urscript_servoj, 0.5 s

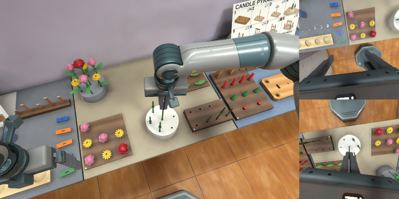R joints 110 20 -98 99 -74 87 -87, 575 -34 197, 4 -1 -100, 27 96 -1, 5. L joints -19 129 27 124 123 -73 45, 442 355 244, 0 0 -100, 0 -100 0, 128. Torso joints 596. Base. Camera 298 90 793, 47 -12 -88, -29 -96 -2
servoj([1.9194, 0.3465, -1.7029, 1.7365, -1.2900, 1.5144, -1.5127]) # right
rq_move(246) # right
servoj([-0.3263, 2.2443, 0.4738, 2.1697, 2.1411, -1.2750, 0.7851]) # left
rq_move(0) # left
set_torso([0.596])
set_base([0.000, 0.000, 0.0000])

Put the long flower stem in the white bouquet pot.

servoj([1.8981, 0.3481, -1.7139, 1.7473, -1.3129, 1.4972, -1.5050]) # right
rq_move(255) # right
set_base([0.000, 0.000, -0.0002])
